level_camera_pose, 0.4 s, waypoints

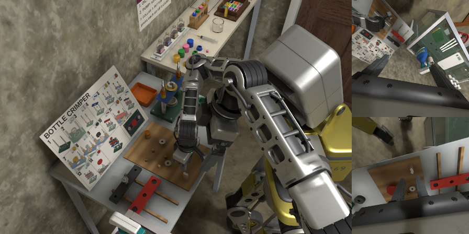R 35 1059 635, 0 100 0, -52 0 -85, 26. L 59 603 415, -29 96 0, 3 1 -100, 110. Base. Camera 1953, 0 78 63, 100 0 0
R509765409500600500448500415026 L515651354471596500503501400110 B500500500

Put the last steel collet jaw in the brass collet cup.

R509765407500600499446499416026
